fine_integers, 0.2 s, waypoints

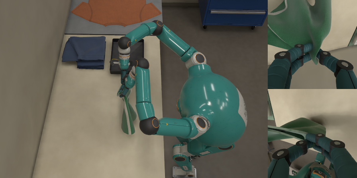R 509 -5 265, -5 47 -88, 14 -87 -48, 0, tips 0 -7 144, 12 -4 143, -12 7 146. L 498 122 326, 42 17 -89, 5 98 21, 2, tips 0 12 147, 12 -6 147, -12 -7 147. Base. Camera 306 1023 1651, 8 -58 -81, -99 -14 0
50924,-487,26486,-26379,-1985,150,0,0,-666,14398,1152,-448,14337,-1151,736,14630,49832,12225,32581,1302,26996,2778,163,0,1181,14684,1151,-645,14672,-1152,-740,14686,0,0,0

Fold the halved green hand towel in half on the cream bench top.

51338,62,26241,-25623,-1877,-75,0,0,423,13850,1151,-836,14097,-1151,-259,14165,50269,12260,33318,2192,25914,3726,0,0,-720,13796,1151,586,14135,-1151,458,14149,1,-1,0
